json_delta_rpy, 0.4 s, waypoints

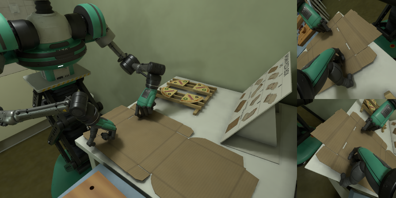R 446 -81 804, -1 -23 -97, 0 97 -23, 33, tips 17 11 110, 17 75 106, 6 43 74, -10 41 65, -21 39 59. L 446 182 804, 1 23 -97, 1 97 23, 33, tips 17 -12 110, 17 -76 106, 6 -44 74, -10 -40 65, -21 -39 59. Base. Camera 968 -350 1317, -60 62 -50, 74 67 -4

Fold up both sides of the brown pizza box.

{"right": {"position": {"x": -1.2, "y": 10.8, "z": 12.8}, "rotation": {"roll": -8.9, "pitch": -0.1, "yaw": 0.2}, "grip": 0.18, "thumb": {"thumb_x": -2.0, "thumb_y": 11.6, "thumb_z": -10.4}, "index": {"index_x": -1.0, "index_y": 6.9, "index_z": 2.0}, "middle": {"middle_x": 0.0, "middle_y": 0.1, "middle_z": 0.2}, "ring": {"ring_x": 0.0, "ring_y": -0.7, "ring_z": 0.9}, "little": {"little_x": 0.1, "little_y": -0.2, "little_z": 1.1}}, "left": {"position": {"x": -1.4, "y": -10.9, "z": 11.9}, "rotation": {"roll": 8.8, "pitch": -0.2, "yaw": 0.0}, "grip": 0.18, "thumb": {"thumb_x": -2.1, "thumb_y": -10.6, "thumb_z": -9.3}, "index": {"index_x": -1.5, "index_y": -5.9, "index_z": 2.4}, "ring": {"ring_x": -0.1, "ring_y": -0.1, "ring_z": 0.0}, "little": {"little_x": 0.2, "little_y": -0.1, "little_z": 0.2}}, "base": {"forward": 0.0, "left": -0.1, "turn_left": 0.0}}
